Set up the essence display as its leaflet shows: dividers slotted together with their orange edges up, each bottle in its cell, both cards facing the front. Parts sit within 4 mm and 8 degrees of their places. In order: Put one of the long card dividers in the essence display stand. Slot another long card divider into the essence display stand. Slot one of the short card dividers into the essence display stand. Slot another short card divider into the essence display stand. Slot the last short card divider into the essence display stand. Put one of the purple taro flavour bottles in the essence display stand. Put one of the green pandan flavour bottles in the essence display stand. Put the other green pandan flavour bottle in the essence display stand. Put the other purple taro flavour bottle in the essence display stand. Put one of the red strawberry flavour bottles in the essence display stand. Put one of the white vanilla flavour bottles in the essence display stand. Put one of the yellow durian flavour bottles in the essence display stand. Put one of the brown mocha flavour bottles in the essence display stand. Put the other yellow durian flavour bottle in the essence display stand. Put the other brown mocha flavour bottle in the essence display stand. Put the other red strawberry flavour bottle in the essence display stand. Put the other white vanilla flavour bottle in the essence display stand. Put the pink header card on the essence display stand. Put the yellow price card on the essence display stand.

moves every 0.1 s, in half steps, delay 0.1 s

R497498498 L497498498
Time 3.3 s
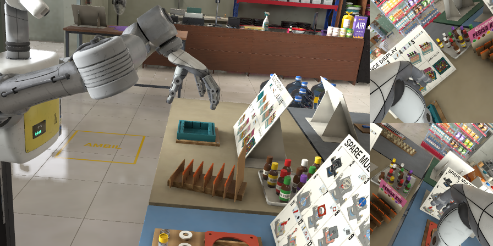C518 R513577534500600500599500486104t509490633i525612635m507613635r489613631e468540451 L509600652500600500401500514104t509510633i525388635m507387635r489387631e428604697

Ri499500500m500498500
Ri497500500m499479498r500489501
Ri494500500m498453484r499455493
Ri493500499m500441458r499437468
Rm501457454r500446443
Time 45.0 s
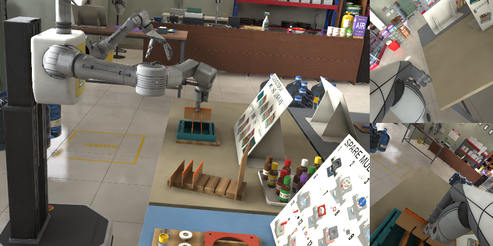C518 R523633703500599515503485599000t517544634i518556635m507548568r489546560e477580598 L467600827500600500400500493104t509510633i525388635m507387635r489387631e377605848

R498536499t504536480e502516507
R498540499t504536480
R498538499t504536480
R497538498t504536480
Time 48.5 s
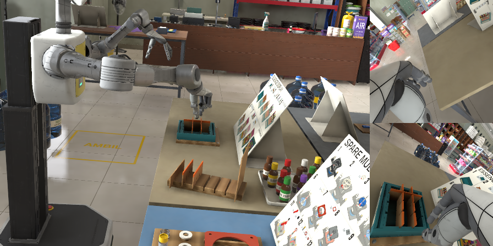C518 R524625659508599512558485580004t516536635i517565636m507547580r489543571e451568564 L467600827500600500400500493104t509510633i525388635m507387635r489387631e377605848

R498492412500538500500
R499494413499538502500
R499496413499540502500
R499498413500540500500
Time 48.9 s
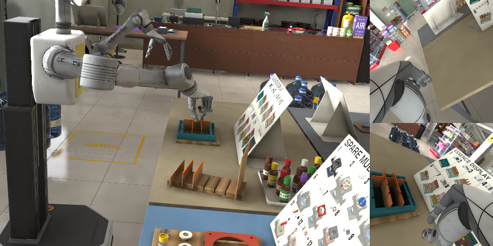C518 R524624641510599510578486561004t516536635i517565636m507547580r489543571e439566556 L467600827500600500400500493104t509510633i525388635m507387635r489387631e377605848

R499498413498538499500
R499500413498538499500
R499500413499538502500
R499502413499538502500
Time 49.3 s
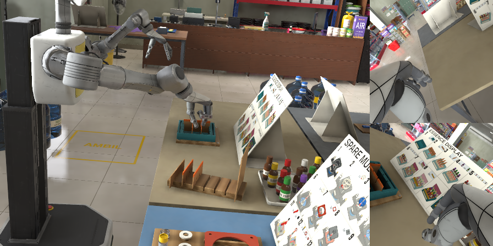C518 R524624623512599506592486537004t516536635i517565636m507547580r489543571e429565550 L467600827500600500400500493104t509510633i525388635m507387635r489387631e377605848

R500504411498540499500
R500506408498540499500
R499508406500538500500e468488489
R500510401500538500500e470488490
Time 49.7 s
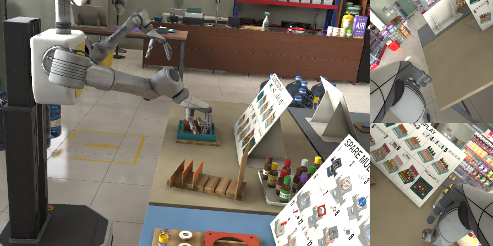C518 R524626604513599503598486511004t516536635i517565636m507547580r489543571e421563547 L467599827500600500400500493104t509510633i525388635m507387635r489387631e377605848

R499516396497538500500e471488492
R499524393497538500500
R500530401498534499500
R500538416500530500500
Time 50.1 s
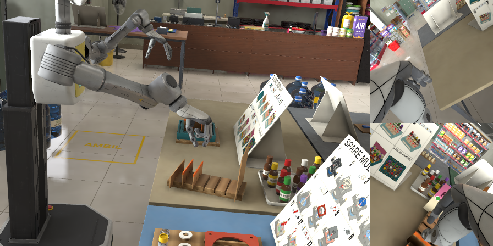C518 R524630583513599499598486485004t516536635i517565636m507547580r489543571e416562546 L467600827500600500400500493104t509510633i525388635m507387635r489387631e377605848

R499540437499522502500
R500538463497514500500
R499530484498508499500
hold
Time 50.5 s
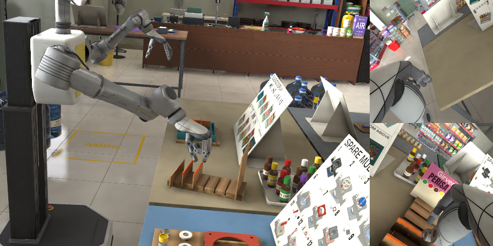C518 R524638574513599497596487474004t516536635i517565636m507547580r489543571e416564545 L467600827500600500400500493104t509510633i525388635m507387635r489387631e377605848

R497502500
hold
hold
R496514502
R494528505t501502500i500498500
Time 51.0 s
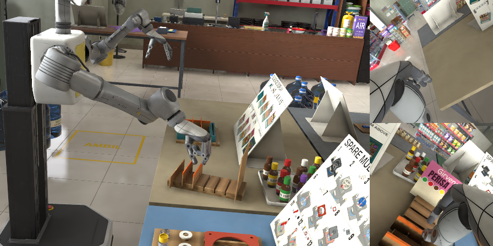C518 R524639574513599496595486473004t516536635i517565636m507547580r489543571e416565545 L467600827500600500400500493104t509510633i525388635m507387635r489387631e377605848

R495536504t501506500i500495500
R497530500i500495500
R498518499t501505500i501494500
Rt501505500i501494500
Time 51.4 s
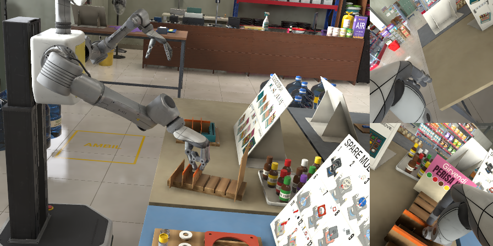C518 R523645574513599497595487473000t517541635i517561636m507547580r489543571e417568545 L467600827500600500400500493104t509510633i525388635m507387635r489387631e377605848

Rt500501499i500496499
Rt502515494i503484493m500500498r500501498
Rt504529486i506471484m500500496r500500497
R498496499t506540478i508465477r500500497
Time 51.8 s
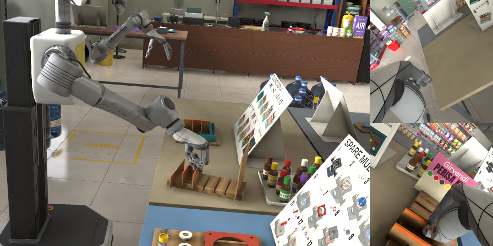C518 R523646574513599497595487473000t517543634i518556636m507547579r489544570e417568545 L467600827500600500400500493104t509510633i525388635m507387635r489387631e377605848

R497484500t505538479m500500496r500500497
R499468502t505537479m500500497r500500497
R499452502t505537480m500500497r500500497
R498444499t505537480m500500497r500500497
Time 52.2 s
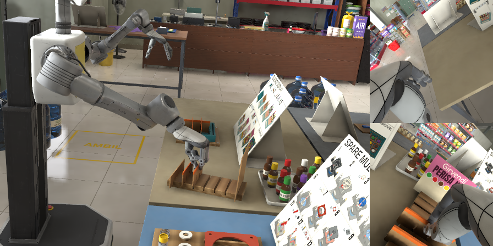C518 R523642575513599497595486473000t518545633i518557635m507547575r489544566e416566545 L467599827500600500400500493104t509510633i525388635m507387635r489387631e377605848

R498444499t505536480m500500497r500501497
R497454500t505536480m500500497r500501497
R498470499t505536480m500500497r500501497
Rt505536480m500500497
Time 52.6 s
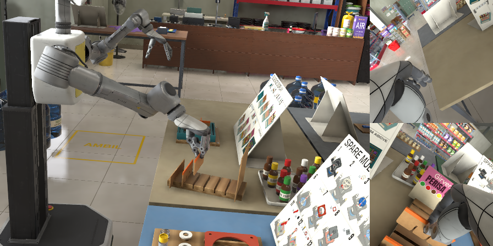C518 R523632575513599497595486473000t518545633i518557635m507547571r489544563e414562545 L467600827500600500400500493104t509510633i525388635m507387635r489387631e377605848

Rt505536480m500501498r500501498
Rt505536480m500501498r500502499
R498496503t505536480m500501499
R497480510500494500500t505536480m500501499
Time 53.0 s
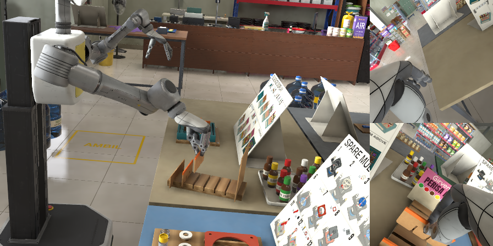C518 R523631575513599497595487473000t518545633i518557635m507548568r489546560e414562545 L467599827500600500400500493104t509510633i525388635m507387635r489387631e377605848

R498462523500488500500t505536480
R498452550500478500500t505536480
R496452576500470500500t505536480
R497460592500464500500t504536480
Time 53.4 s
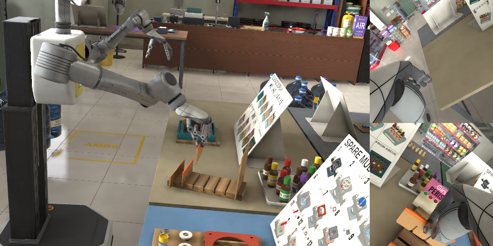C518 R523623584513599498598486487000t518545633i518557635m507549568r489547560e414560546 L467599827500600500400500493104t509510633i525388635m507387635r489387631e377605848

R497470596500462500500t504536480e526496509
R498478595502462501500t504536480
R497482589502462501500t504536480i508464477
R498486585502460501500t504536480
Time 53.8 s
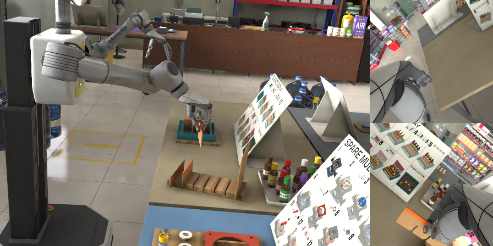C518 R523618604513599502598487514000t518545633i518557635m507549568r489547560e420559548 L467600827500600500400500493104t509510633i525388635m507387635r489387631e377605848

R496488584500460500500t504536480
R497490582500460500500t504536480
R498492580502460501500t504536480
R498494580502462501500t504536480
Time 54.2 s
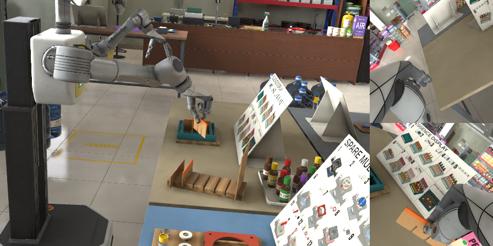C518 R523616621511599505590488541000t518545633i518557635m507549568r489547560e427561550 L467600827500600500400500493104t509510633i525388635m507387635r489387631e377605848

R498494578502462501500t504536480
R496496576503460500500t504536480
R498496578503460500500t504536480e548504525
R498498578500462500500t504536480e554500532
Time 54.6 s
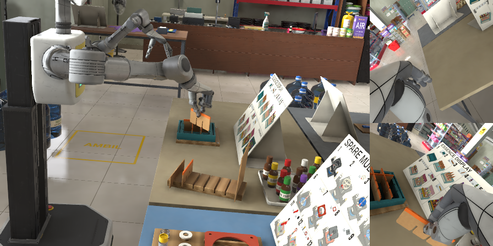C518 R523616637509599509576487564000t518545633i518557635m507549568r489547560e437563555 L467600827500600500400500493104t509510633i525388635m507387635r489387631e377605848

R498498578500462500500t504536480
R497502579500462500500t504536480
R497502582502460501500t504536480
R497504582502460501500t504536480
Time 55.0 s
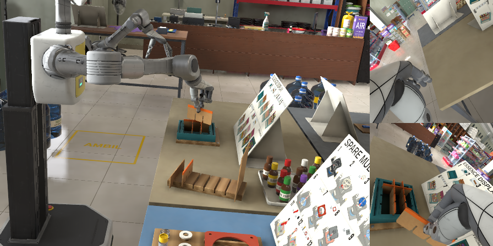C518 R523617654506599510555488583000t518545633i518557635m507549568r489547560e448564562 L467600827500600500400500493104t509510633i525388635m507387635r489387631e377605848

R497506582502462501500t504536480
R499508586501462498500t504536480
R498510590501460498500t504536480
R498518595500460500500t504536480e568524577
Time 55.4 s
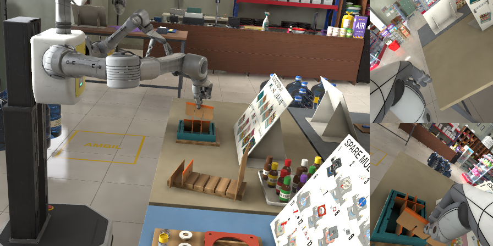C518 R523619672503599512530487595000t518545633i518557635m507549568r489547560e461569573 L467600827500600500400500493104t509510633i525388635m507387635r489387631e377605848

R497524596502462501500t504536480
R497530589502468501500t504536480
R497536575500474500500t504536480
R499538546501482498500t504536480
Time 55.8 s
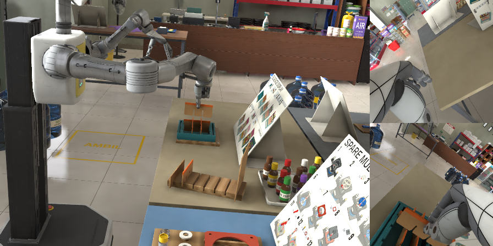C518 R523625691499599513507488599000t518545633i518557635m507549568r489547560e473575589 L467600827500600500400500493104t509510633i525388635m507387635r489387631e377605848

R496536522501488498500t504536480
R496522505t504536480
Rt504536480
Rt504536480
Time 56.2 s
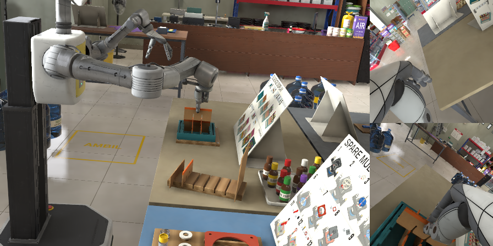C518 R523630694499599513501487599000t518545633i518557635m507549568r489547560e475579592 L467600827500600500400500493104t509510633i525388635m507387635r489387631e377605848

Rt504536480
Rt504536480
Rt504536480
R498498496t504536480
R499498494t504536480
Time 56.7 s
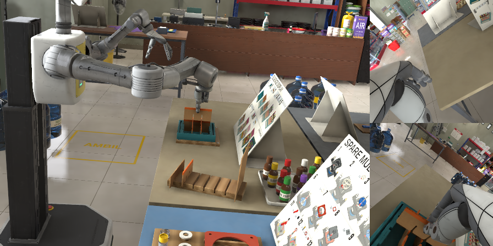C518 R523630694499599513502487599000t518545633i518557635m507549568r489547560e475579592 L467600827500600500400500493104t509510633i525388635m507387635r489387631e377605848

Rt504536480
Rt504536480
R497500498t504536480
Rt504536480
R497504498t504536480
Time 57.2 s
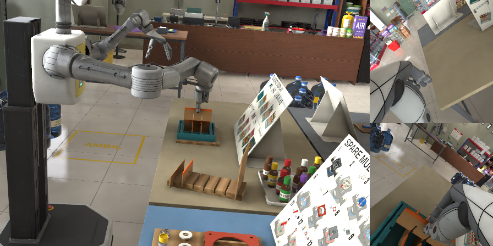C518 R523630693499599513502487599000t518545633i518557635m507549568r489547560e474579591 L467600827500600500400500493104t509510633i525388635m507387635r489387631e377605848

R497512498t504536480
R496520499t504536480
R497524498501500498500t504536480
R498526499t504536480e502508504
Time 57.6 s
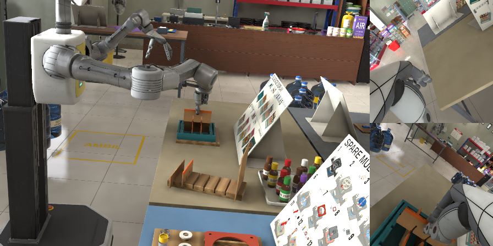C518 R523633694499599513502487599000t518545633i518557635m507549568r489547560e474581591 L467600827500600500400500493104t509510633i525388635m507387635r489387631e377605848

R500532497t504536480e504510508
R498536499t504536480e502518507
R497538498t504536480
R497536498t504536480
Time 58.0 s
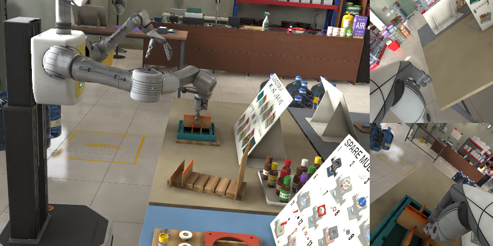C518 R523640694500599513501487599000t518545633i518557635m507549568r489547560e474584592 L467600827500600500400500493104t509510633i525388635m507387635r489387631e377605848

R498536496t504536480
R498526499t504536480
R498512499t504536481
Rt504536481
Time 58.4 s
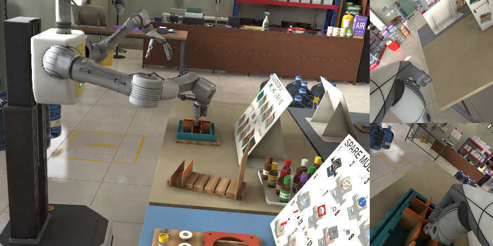C518 R523647694500599513502487599000t518545633i518557635m507549568r489547560e474587592 L467600827500600500400500493104t509510633i525388635m507387635r489387631e377605848

Rt504536480
Rt504536480
Rt502519492i504480491
Rt500500501i500499500
Rt500499500i500501500
hold
Rt500500499i500500499
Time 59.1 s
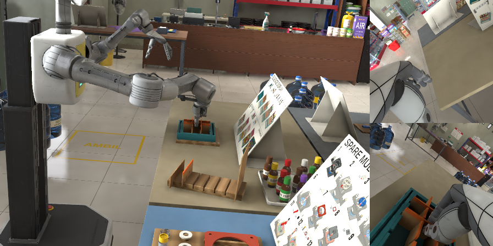C518 R523647693500599513502487599000t517542634i518559636m507549568r489547560e474587592 L467600827500600500400500493104t509510633i525388635m507387635r489387631e377605848

R498500499t500500499i500500499
Rt499496499i499504499m500500501
Rt499494500i499506500m500500502r500498505
Rt499493501i499507501m500498507r500497507
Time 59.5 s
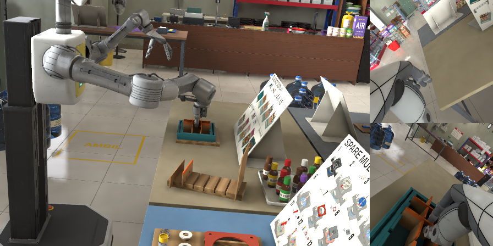C518 R523647694500599513502487599000t517539633i517562635m507549569r489546561e474587592 L467600827500600500400500493104t509510633i525388635m507387635r489387631e377605848

Rt499497501i499503501m500497507r500497507
R498490499m500499507r500499506
R498474499i500499500
R497456490500504500500m499501504
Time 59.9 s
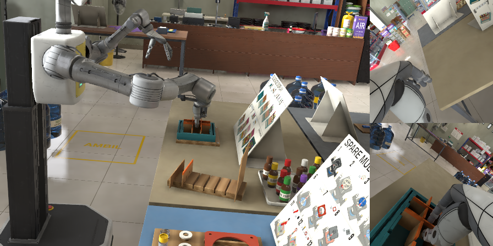C518 R523645694500599513502487599004t516536634i517565636m507547577r489543570e474586592 L467600827500600500400500493104t509510633i525388635m507387635r489387631e377605848

R496444478500510500500r500500501
R496442455500518500500r500500501
R493444428500528500500m500500501e463452436
R493456408500536500500m500500501e446452421
